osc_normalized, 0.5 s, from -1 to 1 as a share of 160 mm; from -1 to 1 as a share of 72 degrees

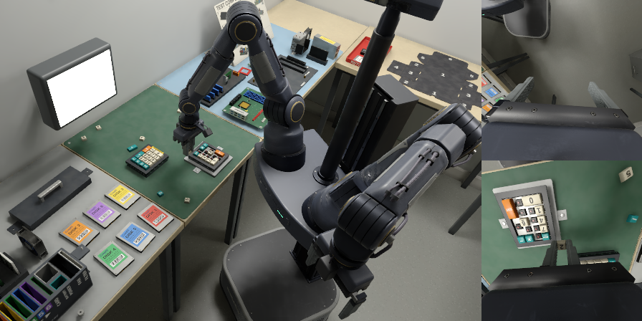R 357 -309 72, 0 0 -100, 87 49 0, 17. L 327 412 357, 0 0 -100, 0 100 0, 110. Base. Camera 707 623 1054, -37 -60 -71, -90 42 11

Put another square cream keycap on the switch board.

[-0.449, 0.162, -0.038, -0.001, 0.000, 0.029, 0.77, 0.000, 0.000, 0.000, 0.000, 0.000, 0.000, -1.00, 0.000, 0.000, 0.000]
